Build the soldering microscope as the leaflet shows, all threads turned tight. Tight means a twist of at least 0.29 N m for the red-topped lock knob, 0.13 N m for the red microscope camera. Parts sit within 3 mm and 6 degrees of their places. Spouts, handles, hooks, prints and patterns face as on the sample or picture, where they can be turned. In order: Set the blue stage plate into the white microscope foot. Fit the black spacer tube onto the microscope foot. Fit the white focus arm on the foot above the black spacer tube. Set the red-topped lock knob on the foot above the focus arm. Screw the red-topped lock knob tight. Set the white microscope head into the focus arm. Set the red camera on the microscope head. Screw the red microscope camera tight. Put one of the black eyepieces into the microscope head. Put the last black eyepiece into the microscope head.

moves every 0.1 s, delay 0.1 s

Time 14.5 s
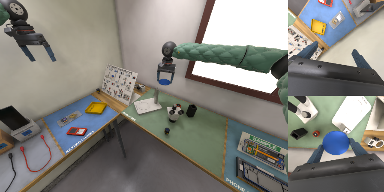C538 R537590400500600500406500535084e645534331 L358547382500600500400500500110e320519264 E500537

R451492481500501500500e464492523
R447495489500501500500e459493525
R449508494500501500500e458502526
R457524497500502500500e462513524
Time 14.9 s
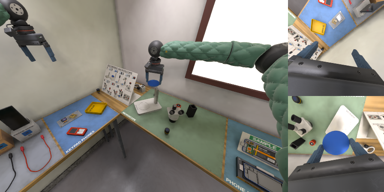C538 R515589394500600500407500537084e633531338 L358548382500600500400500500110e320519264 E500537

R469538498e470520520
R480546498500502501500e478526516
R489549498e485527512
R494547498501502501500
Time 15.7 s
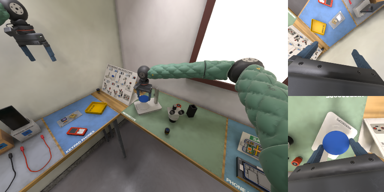C538 R501625393500600500409500542084e619547348 L359547382500600500400500500110e320519264 E500537

R501527499
R501519499
R501511499
R501504499
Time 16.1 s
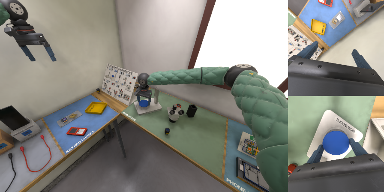C538 R501636393500600500409500542084e618554349 L359547382500600500400500500110e320518264 E500537

R501500499
hold
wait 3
R501500499
R501501499e493501503
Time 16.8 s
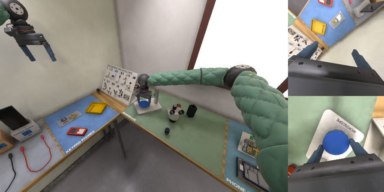C538 R501637393500600500409500542084e618555349 L359547382500600500400500500110e320518264 E500537

R501504500
R500505500
R501505499
R501503499
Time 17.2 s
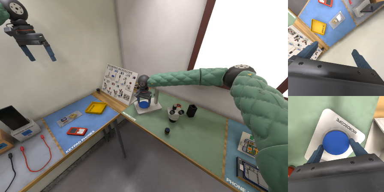C538 R501640393500600500409500542084e617555349 L359547382500600500400500500110e320518264 E500537

R501502498
R500501498
R500500497
R500500497
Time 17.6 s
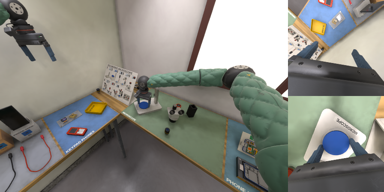C538 R501641393500600500409500542084e617556349 L359547382500600500400500500110e320518264 E500537

hold
R500500498
hold
hold
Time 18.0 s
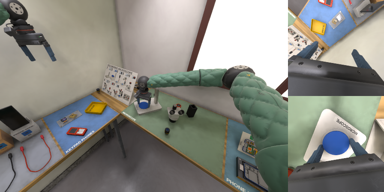C538 R501641392500600500409500542084e617556349 L359547382500600500400500500110e320518264 E500537

R501500498
hold
hold
R501498499500500500500
hold
hold
hold
R501499499500500500513
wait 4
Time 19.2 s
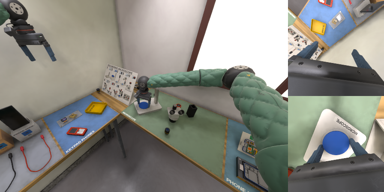C538 R501641393500600500409500542084e617556350 L359547382500600500400500500110e320518264 E500537

hold
R501497499
R500495498
R500489498500501500500
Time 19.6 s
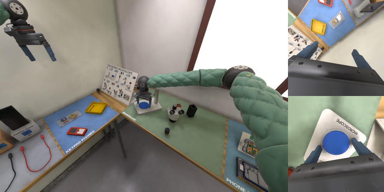C538 R501641393500600500409500542097e617556349 L359547382500600500400500500110e320518264 E500537

R501479498501503499500
R504467498503506499500
R509457495504509498500
R516453490505512497468
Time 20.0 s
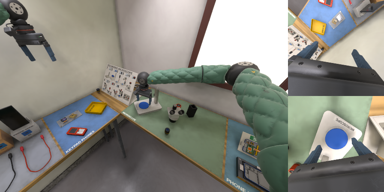C538 R502631392501600503412500548097e618551349 L359547382500600500400500500110e320518263 E500537

R525456485506514496500e514471490
R531464481505514496500e519475487
R533475479504512496500e519483487
R533485478504511496500e519488487
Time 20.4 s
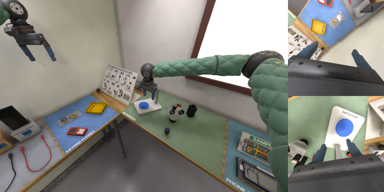C538 R513614386508599510424500565065e626538344 L359547382500600500400500500110e320518264 E500537

R533492478503509497500
R537494478503509497500
R542495477503510496500
R548495478503511495500
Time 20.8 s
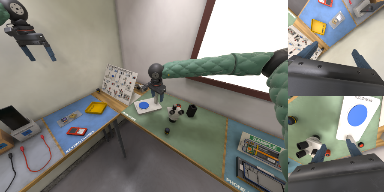C538 R528611377514598514434499575065e638534336 L359547382500600500400500500110e320518264 E500537

R553495481503512495500e531497475
R556495485503513495500e530496473
R557495490503513495500
R559495496502513494500
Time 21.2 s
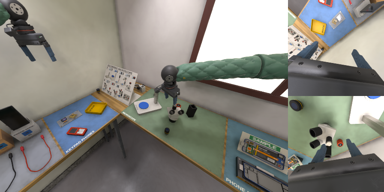C538 R550609370524596515449499586065e653532324 L359547382500600500400500500110e320519264 E500537

R558495501502512494500
R558497504502513494500e521503476
R557502505502514493500e517503480
R552509505502515492500e513507486
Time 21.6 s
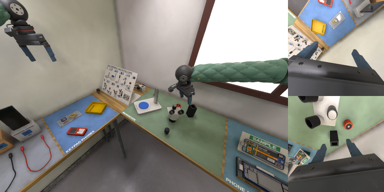C538 R575608371535593512467500594065e666533310 L358547383500600500400500500110e320519264 E500537

R542519504502513493500e507511494
R529525502501510495500e503512500
R515523500501507496500
R505518499501504497500
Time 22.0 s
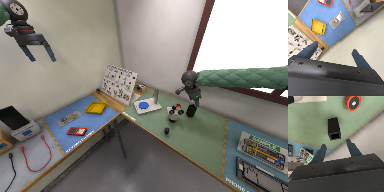C538 R590615373544590507483500598065e671537304 L358547383500600500400500500110e319519264 E500537

R501509499
R501503499500501500500
hold
hold
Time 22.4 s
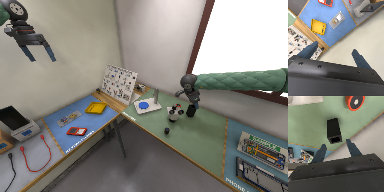C538 R592621373546588506487500599065e671539306 L358547383500600500400500500110e320519264 E500537

hold
hold
R500499499
hold
hold
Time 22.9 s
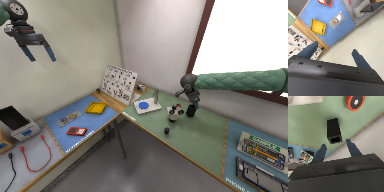C538 R592621373546588506487500599065e671539306 L358547383500600500400500500110e319519264 E500537

R500500499
hold
R501499499
hold
hold
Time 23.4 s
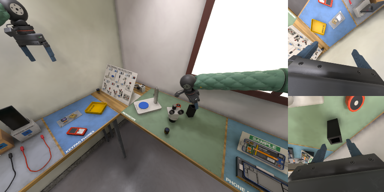C538 R591621373546588506487500599065e671539306 L358547383500600500400500500110e320519264 E500537

R501500499
R501503499500499500500
R501507499
R501510499
R501511499
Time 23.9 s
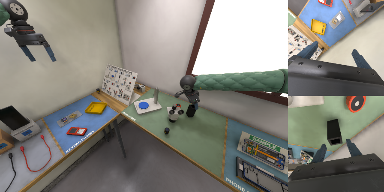C538 R591622373546588506486500599065e671540306 L358547383500600500400500500110e320519264 E500537

R501510499501499500500
R501506499
R501503499500500500500
hold
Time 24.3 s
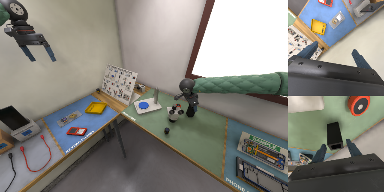C538 R591627373547588507485500599065e670542307 L358547383500600500400500500110e320519264 E500537

hold
R501499499500500500473
hold
hold
hold
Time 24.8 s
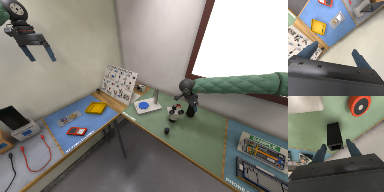C538 R592628373547588507486500599054e670542307 L358547383500600500400500500110e320519264 E500537

hold
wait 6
R502499499
hold
hold
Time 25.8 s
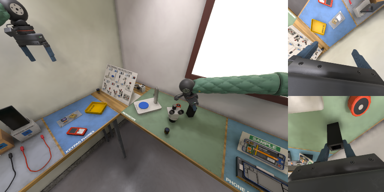C538 R592628373547588507485500599043e670542307 L358547383500600500400500500110e320519264 E500537

hold
R501497499
R501493499
R500485499
R498477500500499500500e496489503
R491467503e492484507
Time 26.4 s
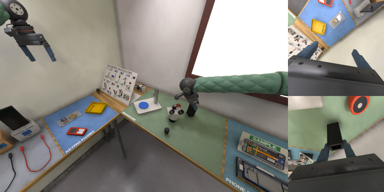C538 R592625373547588507486500599043e671541306 L358547383500600500400500500110e319519264 E500537

R483460507501498500500e486482513
R474458512500497500500e480481520
R467459515500497500500e474481526
R463462517500496500500e469481529
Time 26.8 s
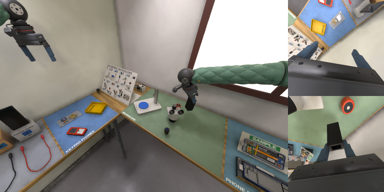C538 R584610376546588508482500598043e666534310 L358547383500600500400500500110e319519264 E500537

R460465518500496500500e466481530
R459468518500496500500e464482530
R460470518501496500500e463482528
R464474516501497500500e461471523
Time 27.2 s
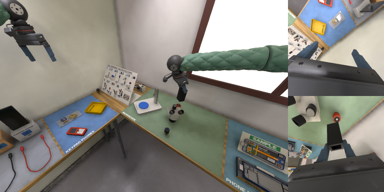C538 R567595384546588510477501597043e653524321 L358547382500600500400500500110e320519264 E500537

R465476515500498500500e460471521
R469478514500498500500e466483519
R470480514501497500500e469492519
R472482513501497500500e470494518
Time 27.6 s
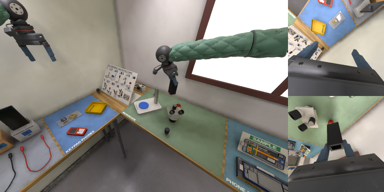C538 R552585391546588512473501596043e639514328 L358547382500600500400500500110e320519264 E500537

R473484512500497500500e470495517
R472484512500497500500e469495517
R471485512501497500500e468496517
R471489512501497500500e468499517
